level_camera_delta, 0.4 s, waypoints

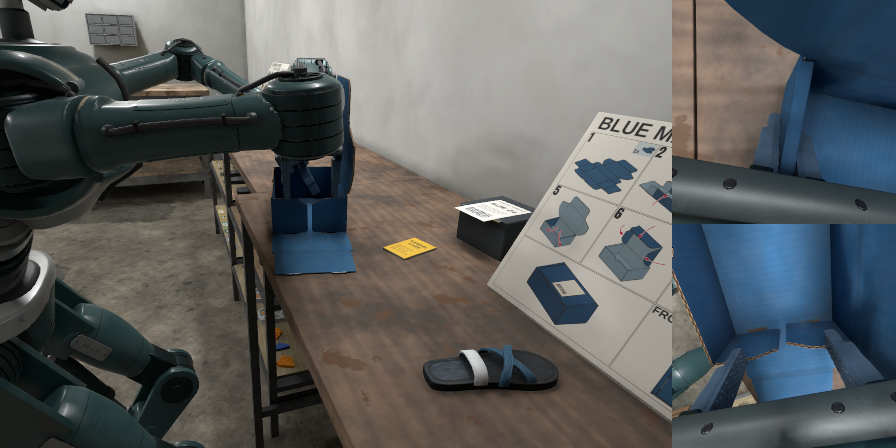R -43 252 799, 0 100 0, 98 0 19, 80. L -46 311 1012, 47 88 6, 11 1 -99, 10. Base. Camera 339, 1 37 93, 100 -2 0

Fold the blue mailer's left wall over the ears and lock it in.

R502501501500500500501 L502502501500500500501 B500500500
